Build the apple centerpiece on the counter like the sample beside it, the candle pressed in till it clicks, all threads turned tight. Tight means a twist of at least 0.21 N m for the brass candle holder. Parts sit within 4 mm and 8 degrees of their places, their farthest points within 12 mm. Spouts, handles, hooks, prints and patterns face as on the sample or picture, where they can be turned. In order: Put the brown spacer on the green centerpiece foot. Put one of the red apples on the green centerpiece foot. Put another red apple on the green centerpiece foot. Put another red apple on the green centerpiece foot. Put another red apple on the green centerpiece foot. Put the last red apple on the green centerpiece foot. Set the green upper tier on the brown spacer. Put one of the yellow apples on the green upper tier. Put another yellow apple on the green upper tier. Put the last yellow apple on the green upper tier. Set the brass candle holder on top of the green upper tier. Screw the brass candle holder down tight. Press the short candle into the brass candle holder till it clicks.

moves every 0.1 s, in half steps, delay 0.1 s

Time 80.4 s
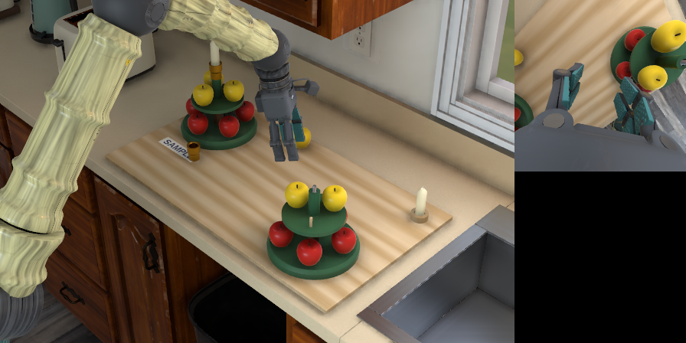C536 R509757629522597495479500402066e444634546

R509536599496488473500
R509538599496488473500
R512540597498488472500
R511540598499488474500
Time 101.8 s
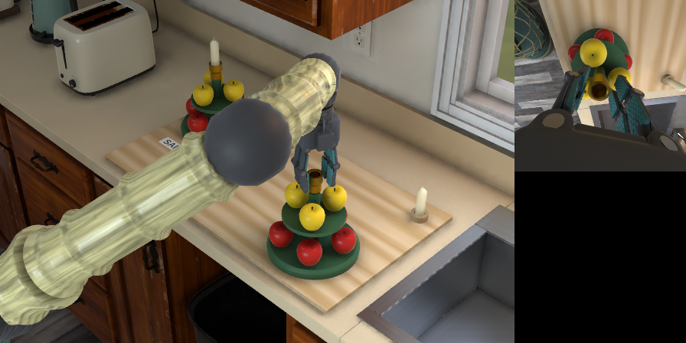C536 R521751589500600500587500549044e493659477

R497500500500398500500e528542480
R497500502500398500500e531552481
R498500501500398500500e529554482
R500500500500398500500
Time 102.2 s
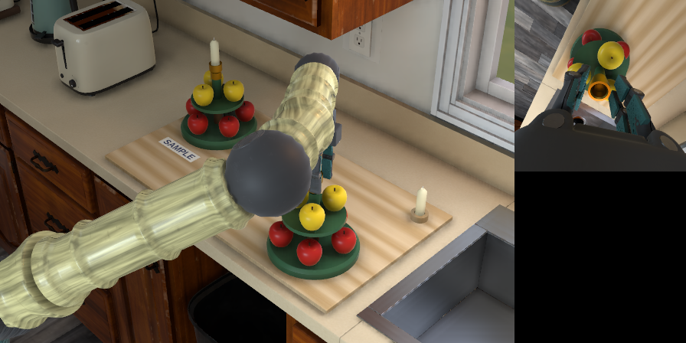C536 R520751588499600500528500596044e499670473

R498498501500404500460
R496498501500430500460e513522494
R496498501500460500460
R498500501500482500469
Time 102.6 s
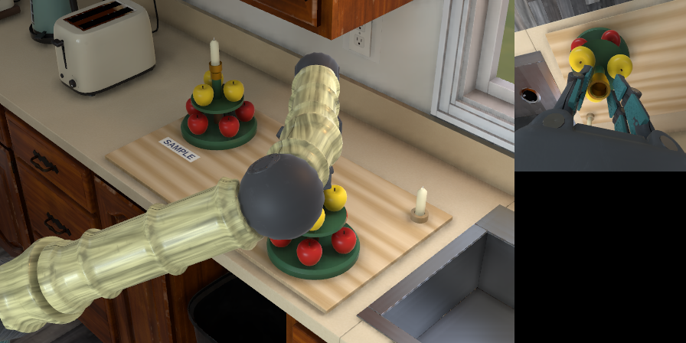C536 R521751588500600500468500595030e502674471

R498500504500502500500
R498502504500546500500
R498502504500586500500e487478506
R498502504502604499500
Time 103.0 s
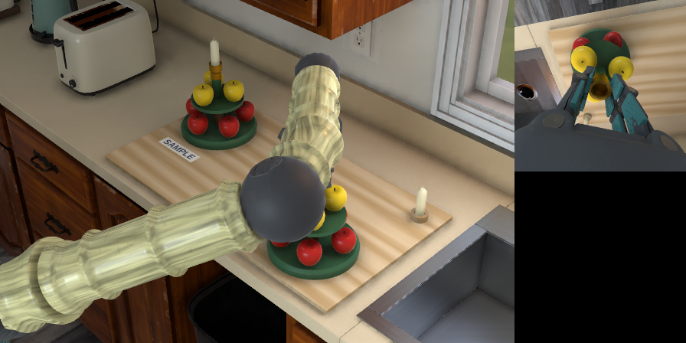C536 R521751588499600500486500599030e501672472

R498502504502608499500
R498502504500608500500e482464513
R498502504500608500500
R500502503500608500500e477462516
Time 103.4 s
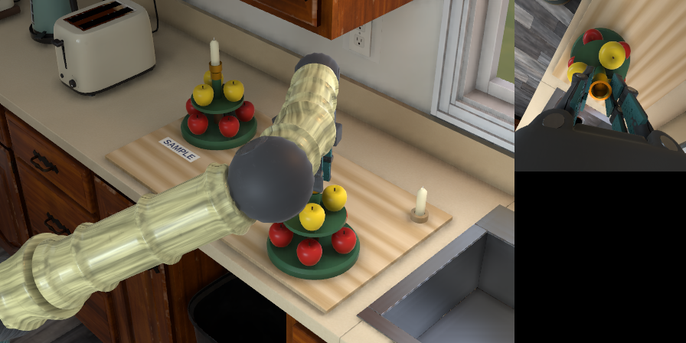C536 R521751588499600500561500580030e496664474

R500502503500610500500
R500502503500610500500e472456522
R500502503500608500500
R500504503500608500500e465452530
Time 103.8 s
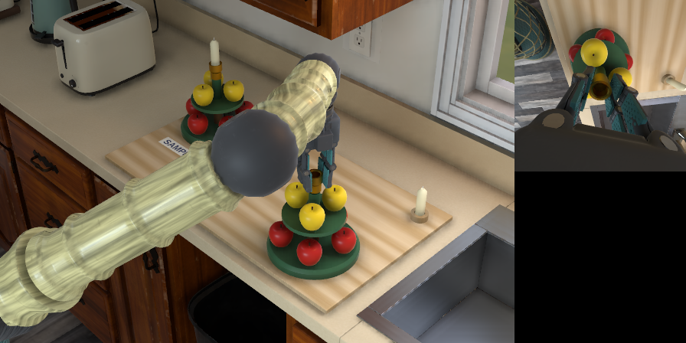C536 R521751588499600500599501511030e490655478

R500504503500610500500
R500502503500610500500e459450536
R500502503500610500500
R500502503500608500500e452450546
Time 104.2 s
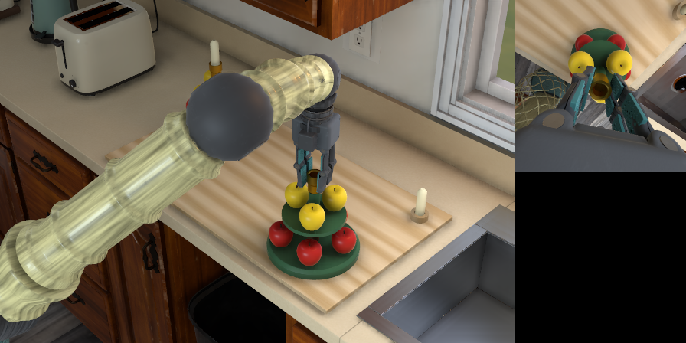C536 R520751588499600501577501436030e481644486

R500502503497608500500
R498502501498608501500e448454554
R498502501499608498500
R500502500499608498500e442458563
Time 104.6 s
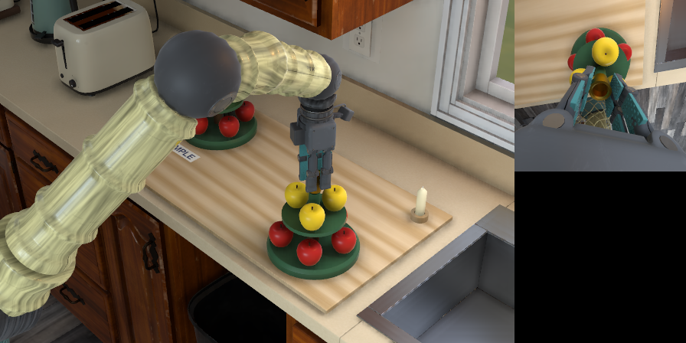C536 R520751588499600501507501400030e470634497

R498502501499608498500
R498502501500608500500e439468570
R500502500500608500500
R500502500497608500500e438478576
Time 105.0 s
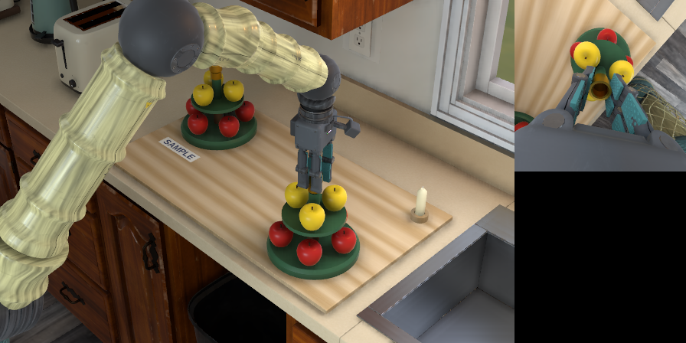C536 R520751588499600501433500426030e457627511

R498502501497608500500
R498502501497608500500e439488580
R498502501499608498500
R500502500500606500500
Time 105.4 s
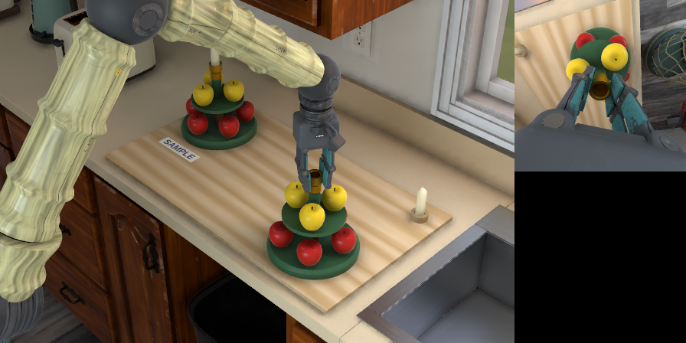C536 R520751589499600501400499498030e444624527

R500502500500606500500e443506582
R500502500497606500500e443510582
R500502500497600500500
R498502501499562498500
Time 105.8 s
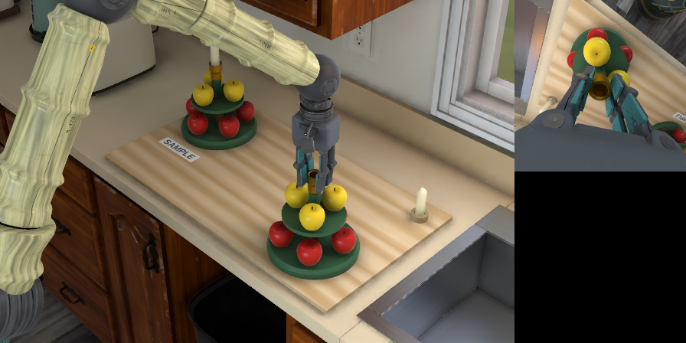C536 R520752589499600501429499570030e432626543

R498502501499522498500
R500502500
hold
R500502500500498500514
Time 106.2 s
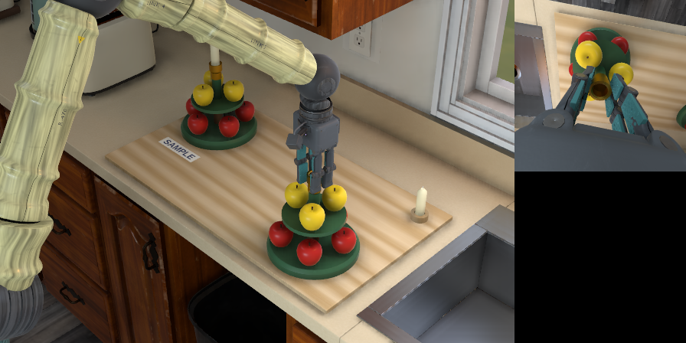C536 R520752589499600501443499582030e430626546

R500500500500490500500e496502505
R500498500499474498500e494502509
R498496501499442498500
R497498500498412501500
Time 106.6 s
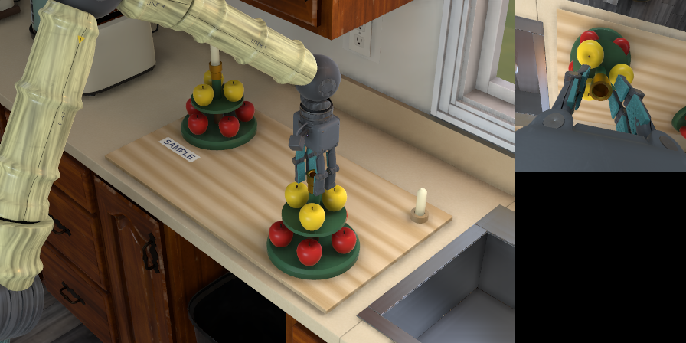C536 R520752589500600500431500572044e431626544

R500500497498400501500
R502500499500398500500e553492423
R500498503500398500500
R498498501500398500500
